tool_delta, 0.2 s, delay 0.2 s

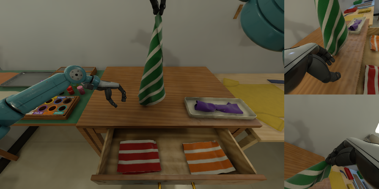R 48 25 444, 24 92 29, 45 -38 81, 0, tips 13 49 124, 21 48 125, 2 50 127. L -113 379 363, 32 90 -28, -65 0 -76, 35, tips 15 -22 124, 21 -72 125, 4 -72 126. Base. Head 0 42. Camera 1307, 0 67 74, 100 0 0

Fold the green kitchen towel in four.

R499501498t506528486i497481490m503487492 L500500500500500500501t500500500i500500500m500500500
